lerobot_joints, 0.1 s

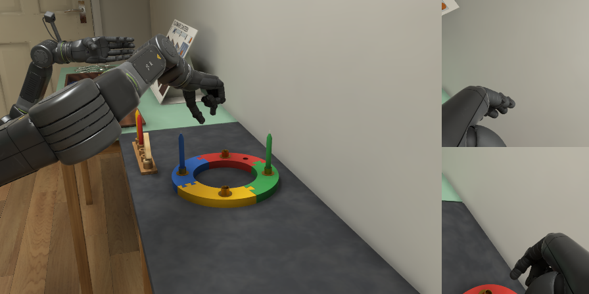R joints 142 38 -105 92 81 -52 44, 688 -129 942, 27 8 -96, 92 29 28, 13, tips 15 27 124, 15 66 125, 6 44 75, -10 40 66, -21 39 60. L joints 66 45 -1 121 70 -55 99, 569 202 1071, 29 -95 9, -96 -29 -1, 96, tips 15 12 123, 21 -106 124, 4 -106 125, -13 -107 122, -28 -104 102. Torso joints 79. Camera 244 -996 1255, 45 81 -38, 87 -49 0
{"right_j1.pos": 142.5, "right_j2.pos": 38.5, "right_j3.pos": -105.0, "right_j4.pos": 91.6, "right_j5.pos": 80.8, "right_j6.pos": -52.1, "right_j7.pos": 44.0, "right_grip.pos": 13, "right_thumb_x.pos": 14.7, "right_thumb_y.pos": 27.1, "right_thumb_z.pos": 124.4, "right_index_x.pos": 15.5, "right_index_y.pos": 66.2, "right_index_z.pos": 125.5, "right_middle_x.pos": 6.3, "right_middle_y.pos": 43.7, "right_middle_z.pos": 74.6, "right_ring_x.pos": -9.7, "right_ring_y.pos": 40.0, "right_ring_z.pos": 66.0, "right_little_x.pos": -21.0, "right_little_y.pos": 38.7, "right_little_z.pos": 59.8, "left_j1.pos": 65.8, "left_j2.pos": 45.2, "left_j3.pos": -0.8, "left_j4.pos": 120.7, "left_j5.pos": 69.9, "left_j6.pos": -55.2, "left_j7.pos": 98.9, "left_grip.pos": 100, "left_thumb_x.pos": 15.0, "left_thumb_y.pos": 12.0, "left_thumb_z.pos": 123.1, "left_index_x.pos": 21.1, "left_index_y.pos": -105.6, "left_index_z.pos": 124.2, "left_middle_x.pos": 4.0, "left_middle_y.pos": -106.2, "left_middle_z.pos": 125.3, "left_ring_x.pos": -12.6, "left_ring_y.pos": -106.9, "left_ring_z.pos": 121.5, "left_little_x.pos": -28.1, "left_little_y.pos": -104.4, "left_little_z.pos": 102.2, "t1.pos": 79.4}

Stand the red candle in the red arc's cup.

{"right_j1.pos": 143.1, "right_j2.pos": 36.2, "right_j3.pos": -103.4, "right_j4.pos": 98.7, "right_j5.pos": 77.4, "right_j6.pos": -52.5, "right_j7.pos": 51.6, "right_grip.pos": 13, "right_thumb_x.pos": 14.8, "right_thumb_y.pos": 27.0, "right_thumb_z.pos": 124.4, "right_index_x.pos": 15.4, "right_index_y.pos": 66.4, "right_index_z.pos": 125.5, "right_middle_x.pos": 6.2, "right_middle_y.pos": 43.9, "right_middle_z.pos": 74.2, "right_ring_x.pos": -9.7, "right_ring_y.pos": 39.9, "right_ring_z.pos": 65.9, "right_little_x.pos": -20.8, "right_little_y.pos": 38.6, "right_little_z.pos": 59.8, "left_j1.pos": 65.9, "left_j2.pos": 45.3, "left_j3.pos": -0.8, "left_j4.pos": 120.7, "left_j5.pos": 69.8, "left_j6.pos": -55.2, "left_j7.pos": 99.0, "left_grip.pos": 100, "left_thumb_x.pos": 15.0, "left_thumb_y.pos": 11.9, "left_thumb_z.pos": 123.1, "left_index_x.pos": 21.1, "left_index_y.pos": -105.6, "left_index_z.pos": 124.2, "left_middle_x.pos": 4.0, "left_middle_y.pos": -106.2, "left_middle_z.pos": 125.3, "left_ring_x.pos": -12.6, "left_ring_y.pos": -106.9, "left_ring_z.pos": 121.5, "left_little_x.pos": -28.2, "left_little_y.pos": -104.4, "left_little_z.pos": 102.2, "t1.pos": 79.4}
